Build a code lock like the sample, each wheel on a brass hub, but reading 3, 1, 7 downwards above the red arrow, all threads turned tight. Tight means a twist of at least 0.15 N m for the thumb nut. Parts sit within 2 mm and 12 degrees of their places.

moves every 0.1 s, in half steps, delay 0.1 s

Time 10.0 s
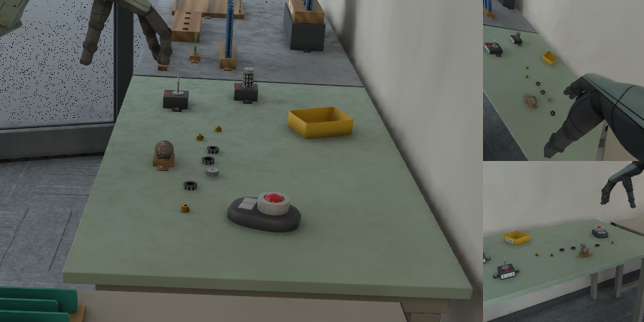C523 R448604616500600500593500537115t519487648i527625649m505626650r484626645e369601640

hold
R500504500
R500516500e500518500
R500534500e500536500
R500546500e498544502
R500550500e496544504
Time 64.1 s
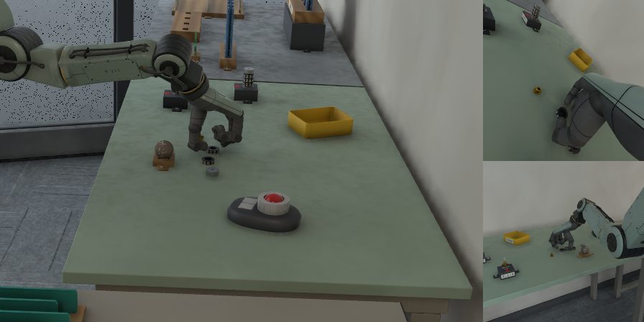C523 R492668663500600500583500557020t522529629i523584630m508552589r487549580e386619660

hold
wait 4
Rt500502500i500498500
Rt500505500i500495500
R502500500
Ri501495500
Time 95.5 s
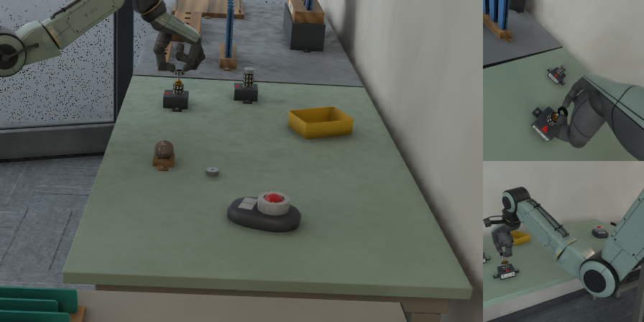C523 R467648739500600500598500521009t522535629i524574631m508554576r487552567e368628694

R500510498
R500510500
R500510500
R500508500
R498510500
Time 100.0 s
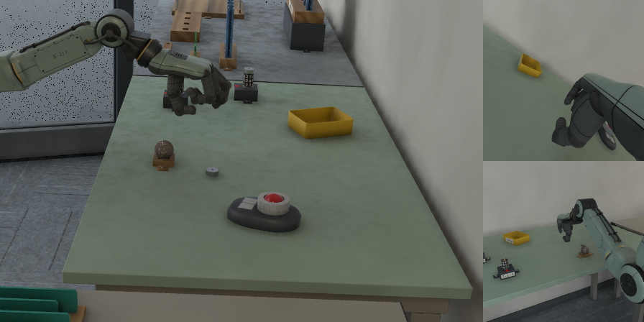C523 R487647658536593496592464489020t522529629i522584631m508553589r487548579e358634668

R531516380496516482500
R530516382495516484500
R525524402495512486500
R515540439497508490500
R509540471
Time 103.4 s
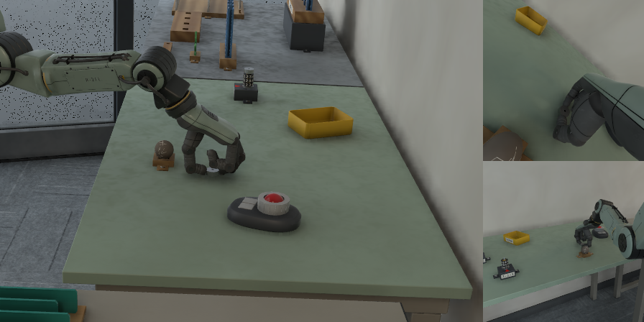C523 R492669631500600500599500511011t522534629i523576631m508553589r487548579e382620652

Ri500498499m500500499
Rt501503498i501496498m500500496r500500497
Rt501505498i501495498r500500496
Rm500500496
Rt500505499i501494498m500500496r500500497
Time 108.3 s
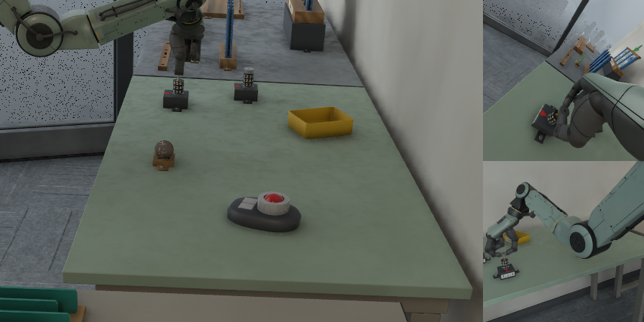C523 R467649740500600500499500600009t522536629i524574631m508554576r487552568e392613689

R500510500
R500510500
R500510500
R500510500
R500506500
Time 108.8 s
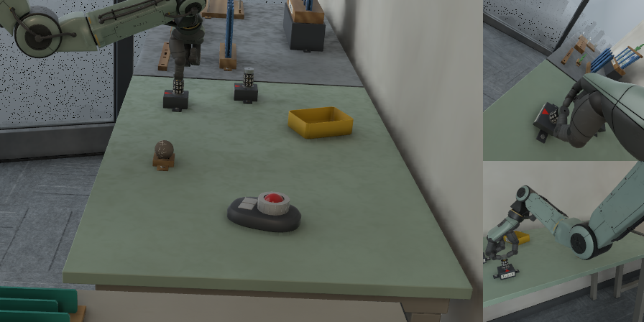C523 R467651740500600500499500600009t522536629i524574631m508554576r487552568e391614689

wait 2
Rt500503499i500499499m500500501r500500501
Rt500498500i500504500m500500503r500499502
Rt499498500i502504500r500499503
Rt494498500i506502500m500500503r500499503
Rt489501500i511498500m500500503
R500500500t487503500i512495500r500500502
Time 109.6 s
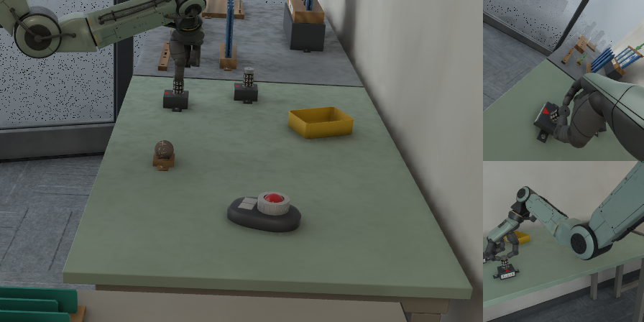C523 R467652740500600500499500600013t520534629i527578631m508554579r487551571e391614689

Rt491505500i508495500m500500502r500500502
Rt497506499i501494499
Rt503507499i497493499m500500501r500500501
Rt505507499i495492498m500500501r500500501
Rt506505500i497495499
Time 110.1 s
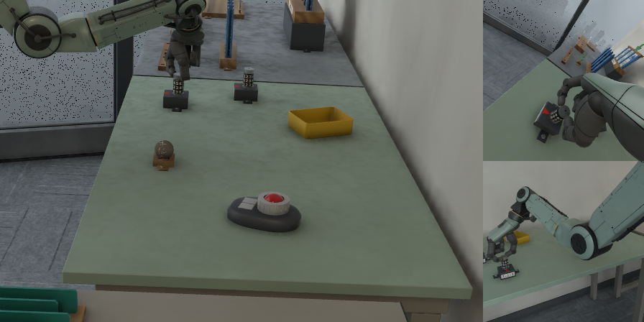C523 R467652740500600500499500600003t508540628i537570630m508554582r487551574e391614689

Rt506504499i497497498m500500501
Rt507503498i496497498
Rt507503498i494498498r500500501
Rt509503498i494498498
Rt509503498i494497498
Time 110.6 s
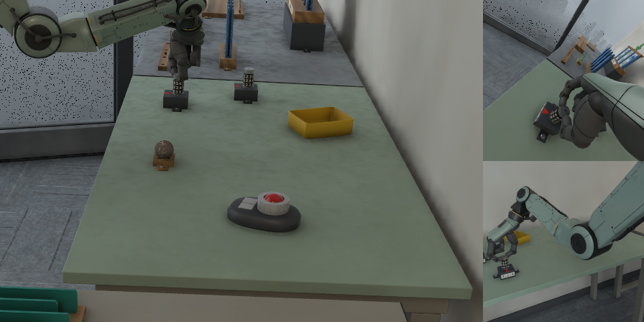C523 R467652740500600500499500600005t513538629i532571631m508554583r487551575e391614689

Rt509504497i494497497m500500501
Rt509504497
Ri498495498
Rt503499500i499500500
Rt502497500i499503500
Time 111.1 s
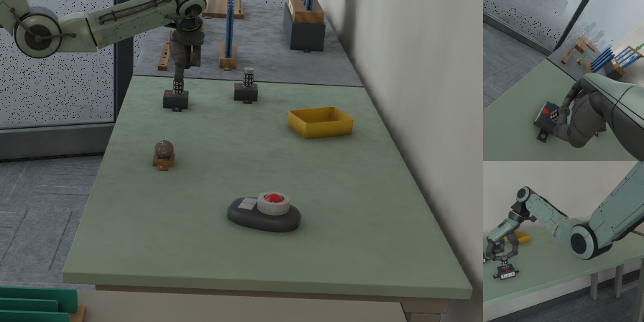C523 R467652740500600500499500600009t523536629i524575631m508554584r487551575e391614689

Ri499504500
Rt496498499i503503499
Rt490500500i509500500
Rt485502500i513496500
Rt487504500i511494500
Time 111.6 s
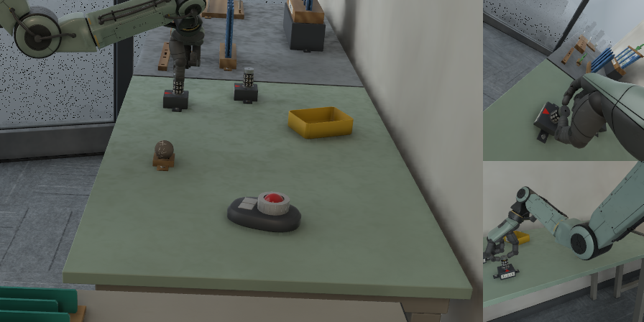C523 R467652740500600500499500600013t514534629i533577631m508554584r487551575e391614689

Rt494506500i505494500
Rt501507499i499493499
Rt505508499i496492498
Rt506506499i496494498
Rt505504499
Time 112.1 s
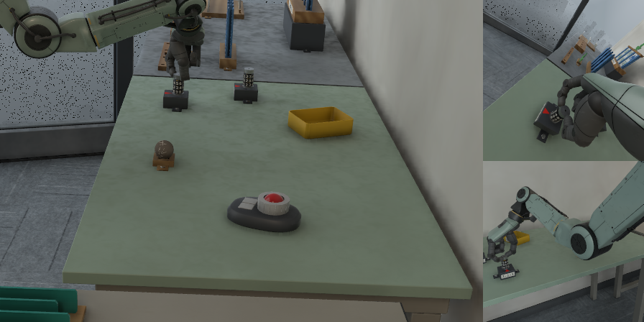C523 R467652740500600500499500600001t510541629i536569630m508554584r487551575e391614689

Rt506503498i496497498
Rt507503498i495498498
Rt508503498i494498498
Rt509503498i494498498
Rt509504498i494497498
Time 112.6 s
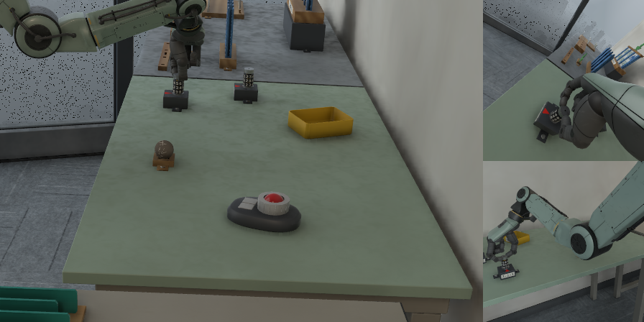C523 R467652740500600500499500600006t514538629i531572631m508554584r487551575e391614689

Rt509504498i495496498
Rt508505497
Rt504499499i498500499
Rt502498499i499503499
Rt501497499i499504499
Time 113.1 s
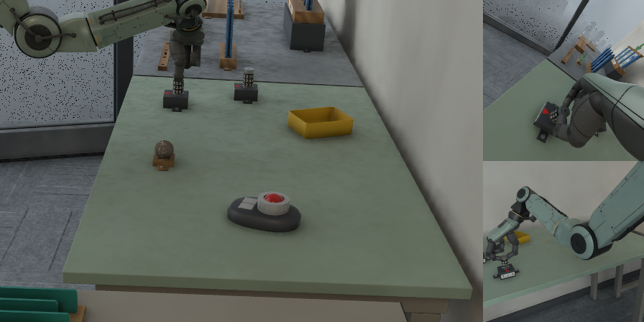C523 R467652740500600500499500600010t523535629i524575631m508554584r487551575e391614689

Rt499498500i501503500
Rt493500500i507501500
Rt487502500i512497500
Rt486504500i513494500
Rt491505500i507494500
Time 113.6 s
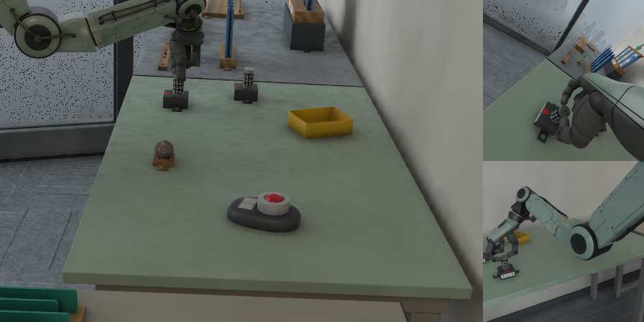C523 R467652740500600500499500600010t511535629i536575631m508554584r487551575e391614689

Rt498506499i501494499
Rt503507499i496493498
Rt505507499i495493498
Rt505505499
Rt506504499i497497499
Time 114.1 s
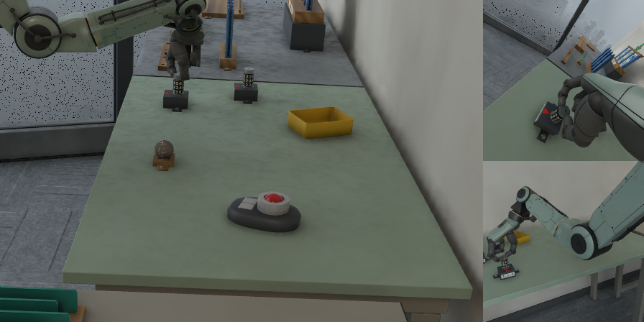C523 R467652740500600500499500600002t509541629i535569630m508554584r487551575e391614689

Rt507503498i496497498
Rt508503498i495498498
Rt508503498i494498498
Rt509503498i494497498
Rt509504498i494496498
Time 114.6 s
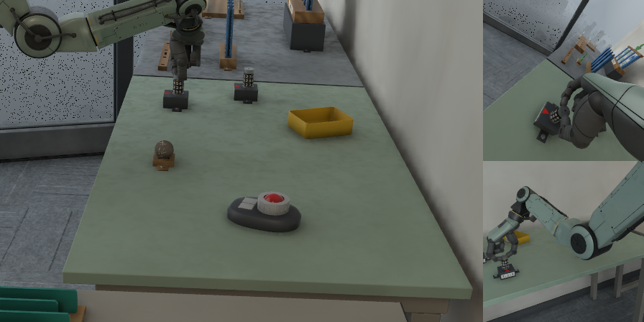C523 R467652740500600500499500600007t516537629i528573631m508554584r487551575e391614689

Rt508504498
Rt507505498i499495498
Rt503499499i499501500
Rt502498499i499504500
Rt500498499i499504499
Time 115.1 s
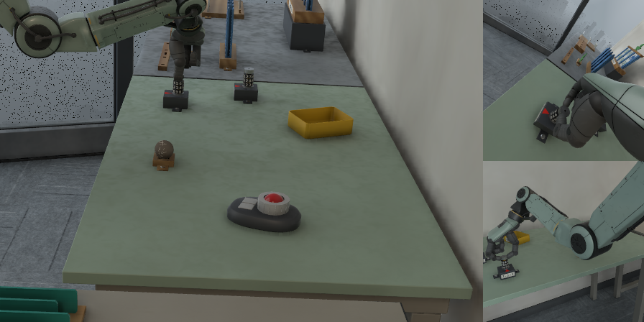C523 R467652740500600500499500600011t524535629i523576631m508554584r487551575e391614689

Rt495499499i504502499
Rt489501500i510499500
Rt485503500i513496500
Rt488504500i510494500
Rt495505500i504494500
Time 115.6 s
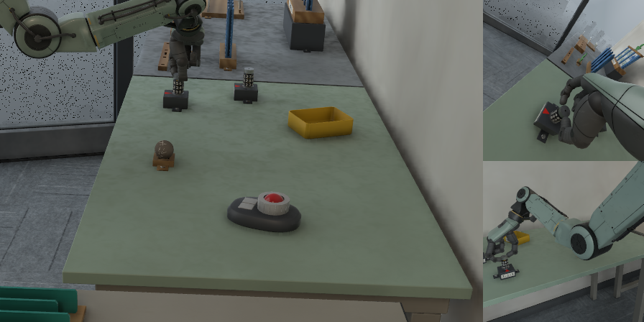C523 R467652740500600500499500600010t510535628i535575631m508554584r487551575e391614689

Rt502507500i498493499
Rt506508499i496493498
Rt506505499i496495498
hold
Rt506503498i496497498
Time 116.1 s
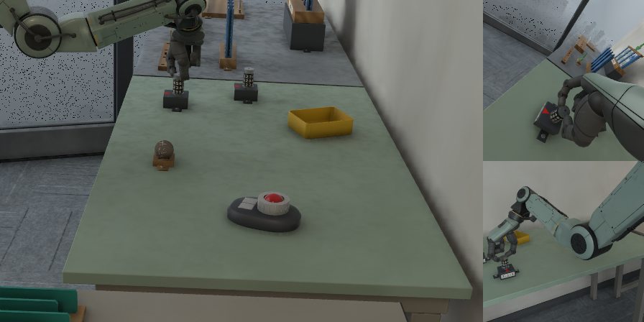C523 R467652740500600500499500600002t510541629i535569630m508554584r487551575e391614689

Rt507503498i495497498
Rt508503498i494498498
Rt509503498i494498498
Rt509504498i494497498
Rt509504498
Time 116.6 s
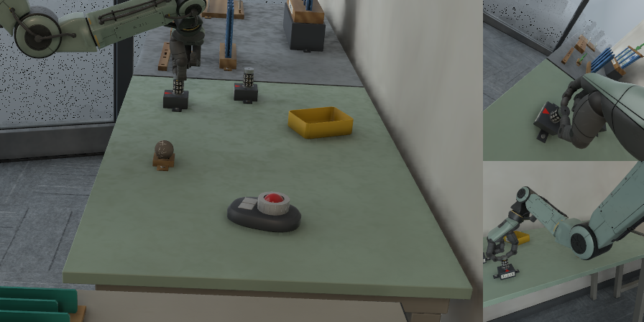C523 R467652740500600500499500600007t516537629i528574631m508554584r487551575e391614689

Rt508505498i498495498
Rt504499499i499500499
Rt503498499i499503500
Rt501498499i499504500
Rt498498500i502503500
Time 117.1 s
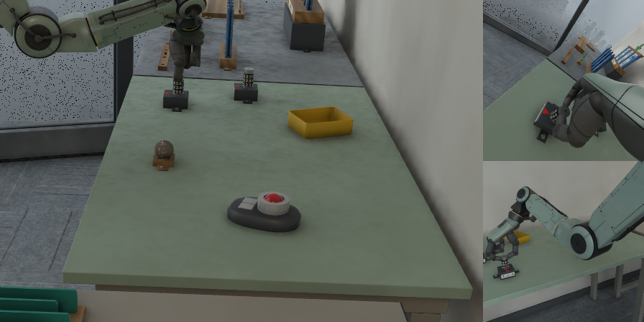C523 R467652740500600500499500600012t524534629i524576631m508554584r487551575e391614689

R500500500t491500500i508500500
Rt486502500i513497500
Rt486504500i512495500
Rt492505500i506494499
Rt499506499i499493498
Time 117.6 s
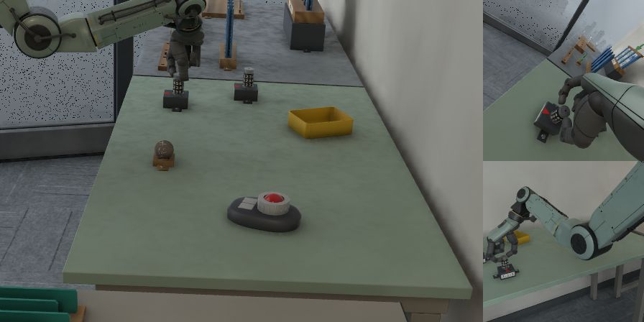C523 R467652740500600500499500600009t508536629i538574631m508554584r487551575e391614689

Rt505508499i496492498
Rt505507498i495493498
Rt505505499i496496499
Rt505503499
Rt507503499i496498498
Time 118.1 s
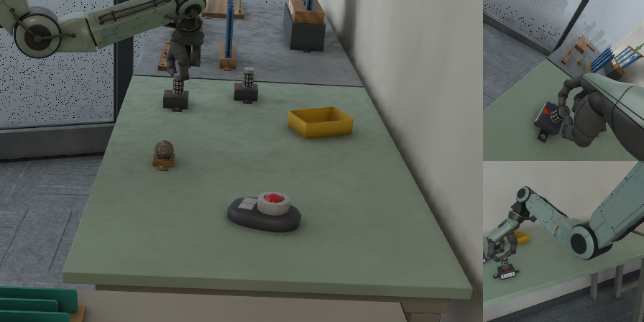C523 R467652740500600500499500600002t510540629i534569631m508554584r487551575e391614689

Rt508503498i495498498
Rt509503498i494498498
Rt509503498i494497498
Rt509504498i494496498
Rt508505497
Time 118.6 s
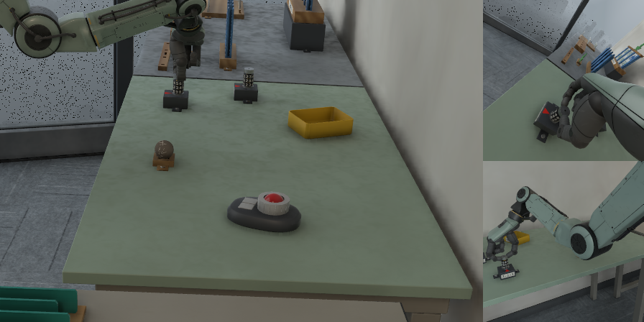C523 R467652740500600500499500600008t518537630i527574631m508554584r487551575e391614689

Rt506505497i499495498
Rt503499499i500502500
Rt502497499i500505499
Rt499497499
Rt494499500i505502500
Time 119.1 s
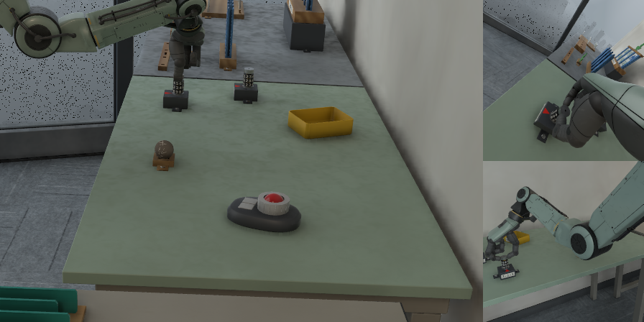C523 R467652740500600500499500600013t524534628i524578630m508554584r487551575e391614689

Rt488501500i511498500
Rt485504500i513494500
Rt490505500i509494500
Rt497506500i502494500
Rt503507500i497493499
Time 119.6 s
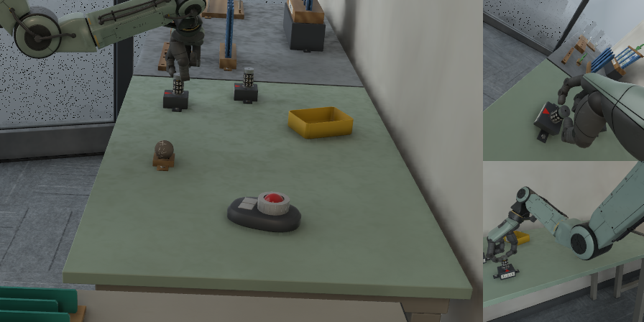C523 R467652740500600500499500600006t508538629i538572631m508554584r487551575e391614689

Rt505508499i495492498
Rt505505499i496495498
Rt506504499
Rt506503498i496497498
Rt507503498i495498498
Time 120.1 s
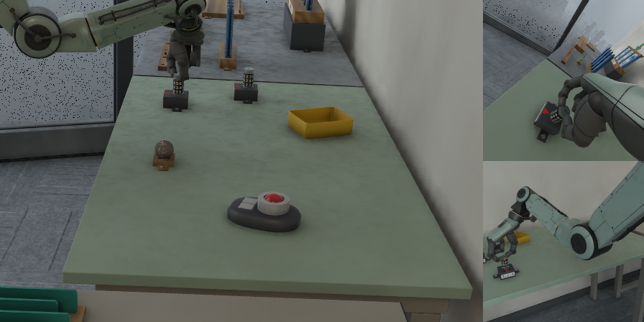C523 R467652740500600500499500600003t511540629i534570631m508554584r487551575e391614689

Rt508503498i494498498
Rt509503498i494497498
Rt510504497i495496497
Rt509504497i496496497
Rt507505497
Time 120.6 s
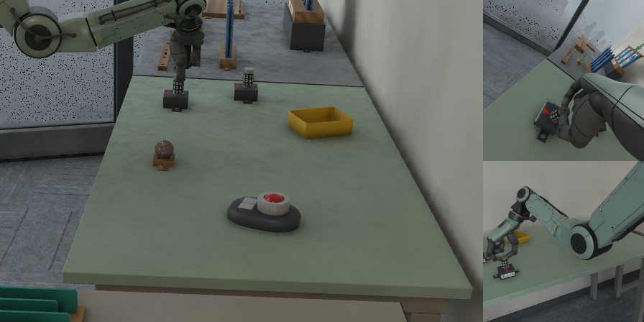C523 R467652740500600500499500600008t520537629i526574631m508554584r487551575e391614689

Rt503499500i499500500
Rt502497500i499503500
Ri500504500
Rt496498499i503503499
Rt490500500i509500500
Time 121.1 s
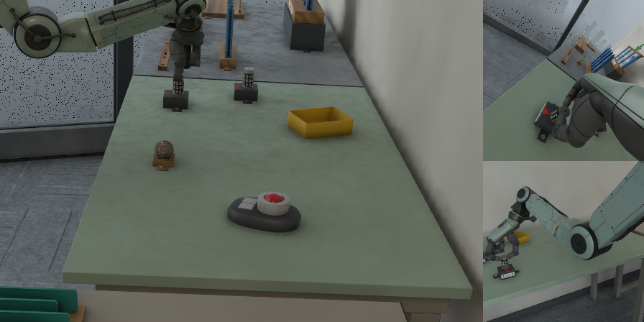C523 R467652740500600500499500600014t523533629i524578631m508554584r487551575e391614689

Rt485502500i513496500
Rt487504500i511494500
Rt494506499i505494499
Rt501507499i499493499
Rt505508499i496492498
